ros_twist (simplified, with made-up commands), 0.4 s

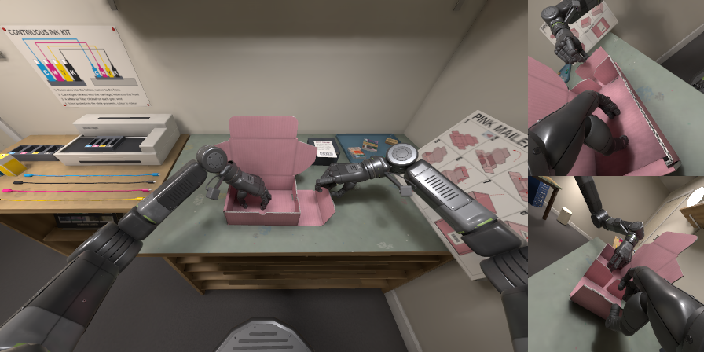R 492 -206 67, 2 39 -92, 3 92 39, 16, tips 17 28 103, 16 74 108, 6 44 75, -10 40 66, -21 39 60. L 487 25 18, 1 -1 -100, 2 100 -1, 42, tips 16 -18 124, 22 -75 126, 5 -75 125, -9 -38 58, -21 -38 54. Base. Head -1 38. Camera 130 -3 510, 71 -1 -70, -1 -100 0

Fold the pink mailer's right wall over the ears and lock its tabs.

right_twist: {linear: {x: 0.002, y: 0.027, z: 0.048}, angular: {x: -0.33, y: 0.02, z: 0.00}}
right_gripper: {position: 0.029}
right_thumb: {thumb_x: 0.000, thumb_y: -0.011, thumb_z: 0.005}
right_index: {index_x: 0.000, index_y: 0.000, index_z: 0.000}
right_middle: {middle_x: 0.000, middle_y: 0.000, middle_z: 0.000}
right_ring: {ring_x: 0.000, ring_y: 0.000, ring_z: 0.000}
right_little: {little_x: 0.000, little_y: 0.000, little_z: 0.000}
left_twist: {linear: {x: 0.001, y: 0.000, z: -0.001}, angular: {x: 0.00, y: 0.00, z: 0.00}}
left_gripper: {position: 0.027}
left_thumb: {thumb_x: 0.000, thumb_y: 0.000, thumb_z: 0.000}
left_index: {index_x: 0.000, index_y: 0.000, index_z: 0.000}
left_middle: {middle_x: 0.000, middle_y: 0.000, middle_z: 0.000}
left_ring: {ring_x: 0.000, ring_y: 0.000, ring_z: 0.000}
left_little: {little_x: 0.000, little_y: 0.000, little_z: 0.000}
cmd_vel: {linear: {x: 0.000, y: 0.000}, angular: {z: 0.000}}
head: {pan: 0.00, tilt: 0.00}
